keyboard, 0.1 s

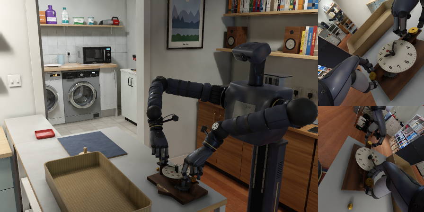R 22 577 1238, -1 100 0, 25 1 -97, 31, tips 15 24 124, 24 70 125, 6 70 126, -10 40 64, -21 38 58. L 145 575 1072, 0 100 -1, 94 0 35, 31, tips 15 -24 125, 24 -69 125, 7 -69 125, -9 -40 62, -22 -39 56. Base. Camera 666, 0 25 97, 100 -1 0

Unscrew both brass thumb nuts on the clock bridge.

R> e6 ring 0 0 1 little 0 0 1 L> e6 x1 ring 0 0 1
